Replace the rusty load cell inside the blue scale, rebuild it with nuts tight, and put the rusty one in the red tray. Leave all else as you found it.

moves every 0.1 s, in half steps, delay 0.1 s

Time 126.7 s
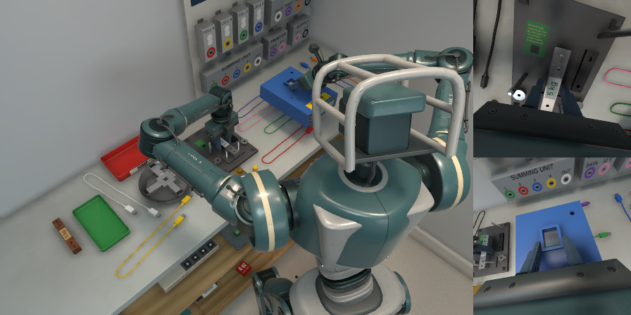C549 R543710512452572550573500569041e639654461 L481742474500600499572501569035e444667412

L510448539
L516504567
L517540571
L511544552
L504528528
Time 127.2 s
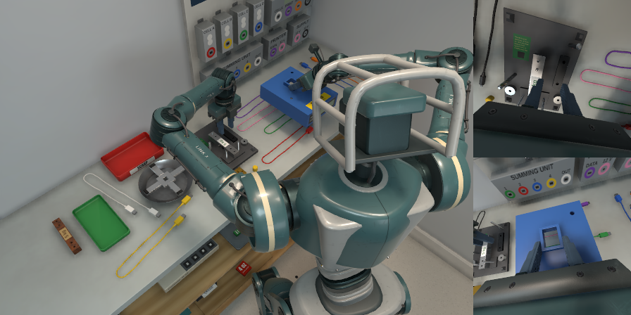C549 R543710513452572550573500569041e639654461 L484738487500600498572501569035e453669422

L502514511
hold
hold
hold
hold
L500518498502502502500
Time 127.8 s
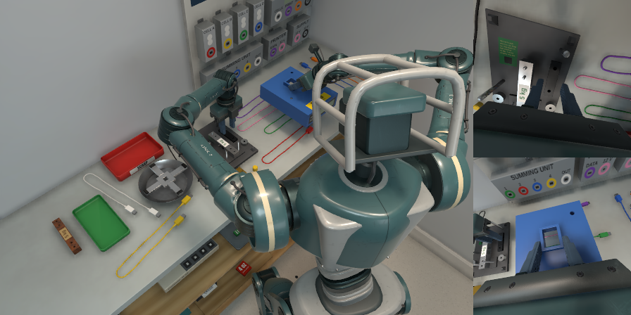C549 R543710512452572550573500569041e639654461 L484741489500600499572501569035e455670423

L500536498
L502540498
L500530498
L500516500
hold
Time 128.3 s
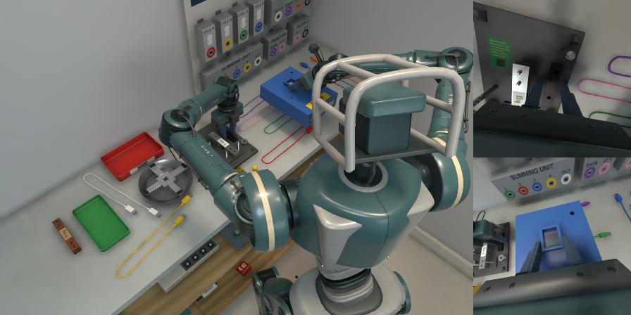C549 R543710512452572550573500569041e639654461 L484748489499600499573501569035e455673423

hold
hold
L500502500500500500466
hold
hold
hold
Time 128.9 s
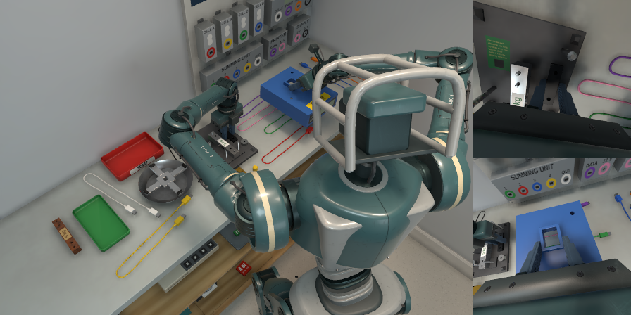C549 R543710512452572550573500569041e639654461 L484749489500600499573501569022e455673423

hold
hold
L499488496500508500500
L499464494500522500500
L502444482500550500500
L503440460500584500500e472466469
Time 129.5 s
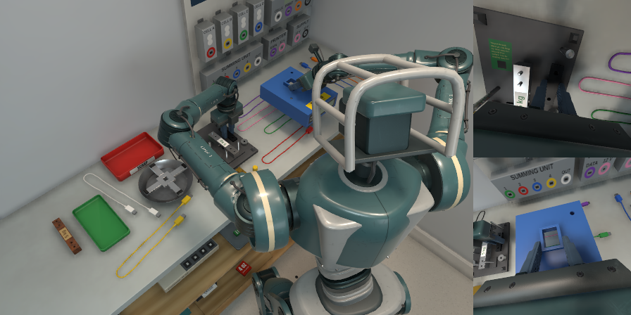C549 R543710512452572550573500569041e639654461 L484744488500600500580500560021e453670422

L503448441500606500500e462466457
L503458429500614500500
L504468425500614500500
L504472425498614500500
L504480433498598500500
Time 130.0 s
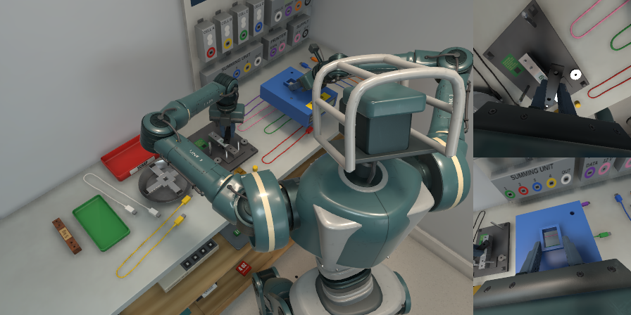C549 R543710512452572550573500569041e639654461 L485733472500600500595500468021e443665409

L505486450500576500500
L503494470500546500500
L501500488498520500500
L499502496
L500504498
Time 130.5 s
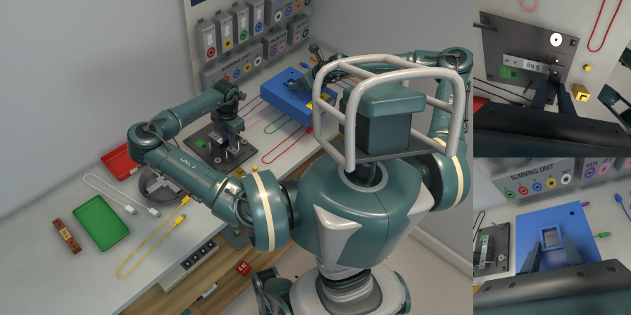C549 R543710512452572550573500569041e639654461 L486730462500600500569500427021e439666404

L500502498500500500500
hold
hold
L512488513
L522486521502500498500
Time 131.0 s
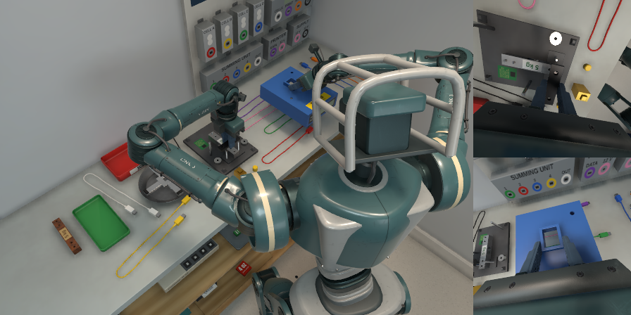C549 R543710512452572550573500569041e639654461 L487730463500600499569499427021e440666405

L518514518
L505550505e506512511
L498556500
L500542498
L502528500
